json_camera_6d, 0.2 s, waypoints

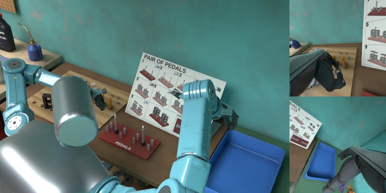R 212 107 1031, -1 80 61, 83 -33 45, 96, tips 15 -12 123, 21 106 124, 4 106 125. L -191 43 1593, 39 69 61, 18 60 -78, 9, tips 17 -28 107, 18 -62 108, 6 -43 67. Base. Camera 1067, 1 -80 -60
{"right": {"position": [0.212, 0.107, 1.031], "rotation": [-0.560, -0.506, 0.656, 0.829, -0.332, 0.451], "gripper": 0.096, "thumb": [0.015, -0.012, 0.123], "index": [0.021, 0.106, 0.124], "middle": [0.004, 0.106, 0.125]}, "left": {"position": [-0.191, 0.043, 1.593], "rotation": [0.902, -0.417, -0.112, 0.178, 0.596, -0.783], "gripper": 0.009, "thumb": [0.017, -0.028, 0.107], "index": [0.018, -0.062, 0.108], "middle": [0.006, -0.043, 0.067]}, "base": [0.000, 0.000, 0.000]}

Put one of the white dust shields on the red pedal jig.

{"right": {"position": [0.213, 0.107, 1.031], "rotation": [-0.559, -0.507, 0.656, 0.829, -0.331, 0.451], "gripper": 0.096, "thumb": [0.015, -0.012, 0.123], "index": [0.021, 0.106, 0.124], "middle": [0.004, 0.106, 0.125]}, "left": {"position": [-0.147, 0.037, 1.560], "rotation": [0.916, -0.336, -0.220, 0.030, 0.604, -0.796], "gripper": 0.007, "thumb": [0.017, -0.029, 0.106], "index": [0.018, -0.059, 0.106], "middle": [0.006, -0.043, 0.067]}, "base": [0.000, 0.000, 0.000]}
